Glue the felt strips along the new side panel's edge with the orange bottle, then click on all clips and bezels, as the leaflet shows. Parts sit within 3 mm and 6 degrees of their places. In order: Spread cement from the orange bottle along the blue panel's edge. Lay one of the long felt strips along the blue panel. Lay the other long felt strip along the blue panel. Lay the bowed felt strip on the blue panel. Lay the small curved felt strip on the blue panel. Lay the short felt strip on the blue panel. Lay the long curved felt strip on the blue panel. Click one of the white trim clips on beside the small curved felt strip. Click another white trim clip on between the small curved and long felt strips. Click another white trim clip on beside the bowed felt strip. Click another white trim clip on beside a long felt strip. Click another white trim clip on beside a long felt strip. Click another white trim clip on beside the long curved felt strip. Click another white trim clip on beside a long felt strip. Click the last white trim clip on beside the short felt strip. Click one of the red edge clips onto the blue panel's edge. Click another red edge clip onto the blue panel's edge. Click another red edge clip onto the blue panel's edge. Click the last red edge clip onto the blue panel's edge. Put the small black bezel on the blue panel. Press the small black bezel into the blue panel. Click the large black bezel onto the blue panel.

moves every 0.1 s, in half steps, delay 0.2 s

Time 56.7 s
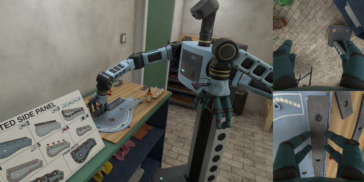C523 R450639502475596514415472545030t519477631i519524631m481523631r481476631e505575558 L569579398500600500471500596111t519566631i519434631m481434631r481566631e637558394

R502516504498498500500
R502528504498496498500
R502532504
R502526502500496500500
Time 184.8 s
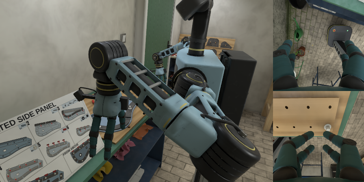C523 R560634616522597487547501588019t519483631i519518631m481518631r481482631e592546571 L487579360500600500522500598111t519566631i519434631m481434631r481566631e544558323

hold
hold
hold
hold
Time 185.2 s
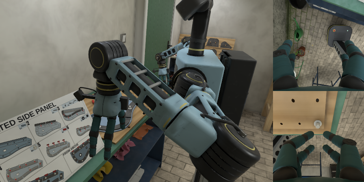C523 R565635619523597488547500588019t519482631i519518631m481518631r481482631e592547571 L487579360500600500522500598111t519566631i519434631m481434631r481566631e544558323

hold
R498500497
hold
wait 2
R501512497
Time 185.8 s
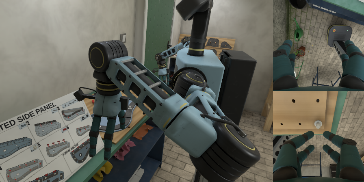C523 R564635619523597488547500588019t519482631i519518631m481518631r481482631e592547571 L487579360500600500522500598111t519566631i519434631m481434631r481566631e544558323

R501526497
R501538497
R501542497t500505500i500496500m500496500r500504500
R501532497
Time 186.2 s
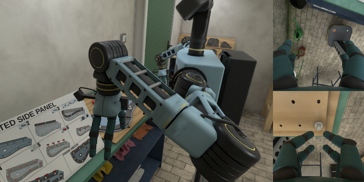C523 R564638619523597488547500588019t519482631i519518631m481518631r481482631e592547572 L487579360500600500522500598111t519566631i519434631m481434631r481566631e544558323

R502518499t500505500i500496500m500496500
Rt500505500i500496500m500496500r500504500
Rt500505500i500496500m500496500r500504500
Rt500499500i500501500m500496500
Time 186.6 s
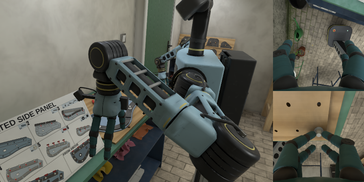C523 R564643619523597488547500588010t519487631i519514631m481514631r481486631e590550573 L487579360500600500522500598111t519566631i519434631m481434631r481566631e544558323

R502500499m500496501r500504501
Rm500496500r500504500
Rm500495500r500504500
Rm500495500r500505500
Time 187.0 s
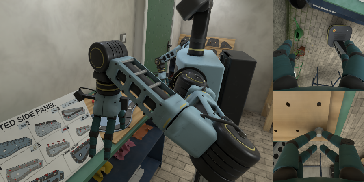C523 R564643619523597488547500588011t519487631i519515631m481510631r481490631e590550573 L487579360500600500522500598111t519566631i519434631m481434631r481566631e544558323

Rt500503499i500495499m500496499r500504499
R501488497t500509497i500488496m500490495r500511495
R499476498t500505500i500495500m500497500r500503500
R490458495t500503499i500495498m500493497r500507497
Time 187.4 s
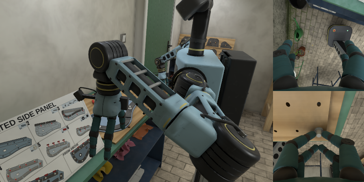C523 R564643619523597488547500588010t519488631i519514631m481506631r481493631e590550573 L487579360500600500522500598111t519566631i519434631m481434631r481566631e544558323

R472448489t500507496i500487494m500486493r500514493
R435454474t500511494i500480491m500480489r500520489
R395468458i500482491
R369480441t500511495m500480489
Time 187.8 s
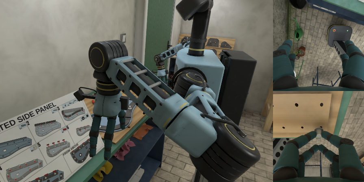C523 R561636618523597488547500588007t519489630i519513631m481505631r481494631e591548572 L487579360500600500522500598111t519566631i519434631m481434631r481566631e544558323

R362488429
R365492415
R374496403
R385498387
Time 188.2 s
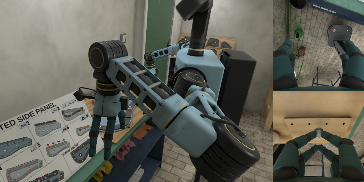C523 R539633608523597488547500588006t519489630i519512630m481505631r481494631e587552573 L487579360500600500522500598111t519566631i519434631m481434631r481566631e544558323

R395502372
R409504364t500510496i500484493m500482491r500517491
R421508365t500511495i500482491m500481489r500519489
R444510391
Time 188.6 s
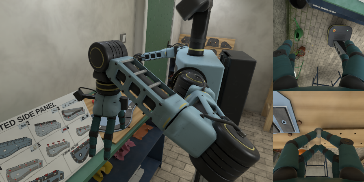C523 R518632587523597488547499588006t519489630i519512630m481505631r481494631e578560575 L487579360500600500522500598111t519566631i519434631m481434631r481566631e544558323

R464512424
R484508461t500510496i500484493m500482491r500517491
R495504484t500506498i500490496m500488494r500512494
Rt500504499i500493497m500491496r500509496
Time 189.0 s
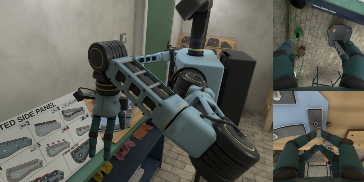C523 R509634570523597489547499588006t519489630i519512630m481505631r481494631e571566575 L487579360500600500522500598111t519566631i519434631m481434631r481566631e544558323

R502500499
hold
R502502499
R503510501
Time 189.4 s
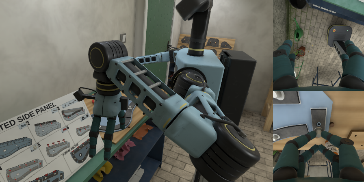C523 R508635569523597488547500588008t519489631i519513630m481505631r481494631e571567575 L487579360500600500522500598111t519566631i519434631m481434631r481566631e544558323

R503522501
R503530501
R503534501e490506499
R502532499e490506499
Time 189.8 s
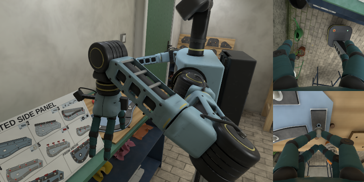C523 R508637569523597488547500588008t519489631i519513630m481505631r481494631e570567575 L487579360500600500522500598111t519566631i519434631m481434631r481566631e544558323

R502526499e493504500
R502522499500500500500
R503518501
R503518501t500506498i500490497m500488495r500511495
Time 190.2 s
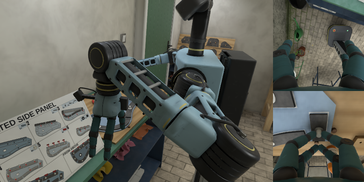C523 R508643569523597488547500588007t519489631i519513630m481505631r481494631e569568574 L487579360500600500522500598111t519566631i519434631m481434631r481566631e544558323

R503518501t500507497i500489496m500486493r500513494
Rt500508497i500487495m500485492r500515493
Rt500510496i500485494m500483491r500517491
Rt500511496i500483493m500481490r500519490
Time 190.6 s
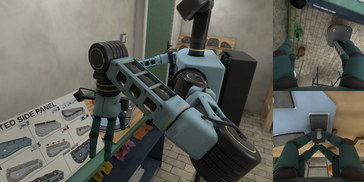C523 R508643569522597488547500588007t518489630i519513630m481505631r481494631e569569574 L487579360500600500522500598111t519566631i519434631m481434631r481566631e544558323

Rt500511495i500482492m500481489r500519489
hold
Rt500508497i500486495m500485492r500515492
R503510501t500503499i500495499m500495498r500505498
R503506501t500499500i500501500m500501500r500499500
R503502501t500497500i500504500m500503500r500497500
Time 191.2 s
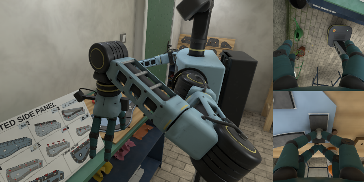C523 R508644569522597489547500588006t518490630i519513629m481505631r481494631e569569574 L487579360500600500522500598111t519566631i519434631m481434631r481566631e544558323

R503498501t500495501i500506501m500505500r500495500
R504496500t500492501i500508501m500510499r500491499
R504494500t500492502i500509502r500492500
R503492498t500492502
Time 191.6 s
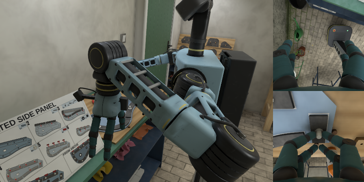C523 R508644569523597488547500588012t518487630i519516629m481509631r481490631e569569574 L487579360500600500522500598111t519566631i519434631m481434631r481566631e544558323

R502486499t500499501i500500501m500503500
R501470502t500503500i500495500
R502456508500504500500t500500499i500498500m500504500r500496500
R506450529507522503500r500496500
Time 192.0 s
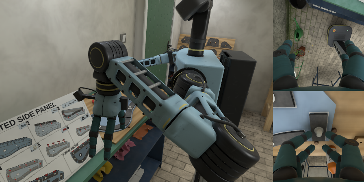C523 R508642569523597488547500588026t518480632i519522631m481516631r481484631e569568574 L487579360500600500522500598111t519566631i519434631m481434631r481566631e544558323

R512454556514544503500
R517466590520572507500
R521478613523590507500
R524488626524598509500
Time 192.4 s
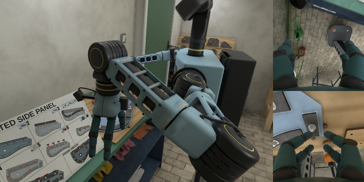C523 R509634575520597489561497579024t518479631i519520631m481520631r481480631e572565575 L487579360500600500522500598111t519566631i519434631m481434631r481566631e544558323

R524494626523598512500
R523502624522598513500
R523506619518596515500
R520512595514578512500
